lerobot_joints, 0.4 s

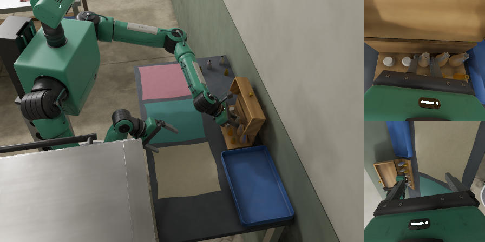R joints 21 14 -8 140 -156 109 -89, 528 -196 992, 68 24 -69, -60 -36 -71, 110. L joints 79 13 -93 76 31 -74 86, 806 37 894, 73 17 -66, 20 -98 -2, 30. Torso joints 609. Base. Camera 751 -1061 2126, -12 65 -75, 99 17 0
{"right_j1.pos": 21.0, "right_j2.pos": 14.1, "right_j3.pos": -7.7, "right_j4.pos": 140.3, "right_j5.pos": -155.6, "right_j6.pos": 108.8, "right_j7.pos": -89.4, "right_grip.pos": 100, "left_j1.pos": 79.3, "left_j2.pos": 13.1, "left_j3.pos": -93.1, "left_j4.pos": 75.8, "left_j5.pos": 31.2, "left_j6.pos": -74.4, "left_j7.pos": 85.6, "left_grip.pos": 28, "t1.pos": 608.9, "forward.pos": 0.0, "left.pos": 0.0, "turn_left.pos": 0.0}

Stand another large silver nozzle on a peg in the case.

{"right_j1.pos": 20.9, "right_j2.pos": 14.1, "right_j3.pos": -7.7, "right_j4.pos": 140.3, "right_j5.pos": -155.6, "right_j6.pos": 108.8, "right_j7.pos": -89.4, "right_grip.pos": 100, "left_j1.pos": 79.3, "left_j2.pos": 13.0, "left_j3.pos": -93.0, "left_j4.pos": 75.6, "left_j5.pos": 31.3, "left_j6.pos": -74.4, "left_j7.pos": 85.5, "left_grip.pos": 41, "t1.pos": 608.9, "forward.pos": 0.0, "left.pos": 0.1, "turn_left.pos": 0.0}
